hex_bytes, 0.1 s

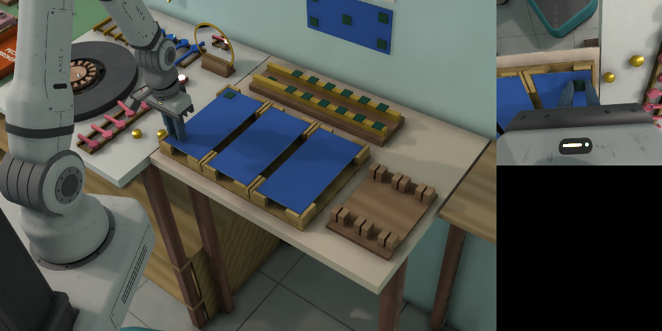R -272 914 1035, 0 100 0, -77 0 64, 22. Base. Camera 962, -8 71 70, 99 11 0

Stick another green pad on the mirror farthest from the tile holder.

8077FF81F800800800CDC800800800
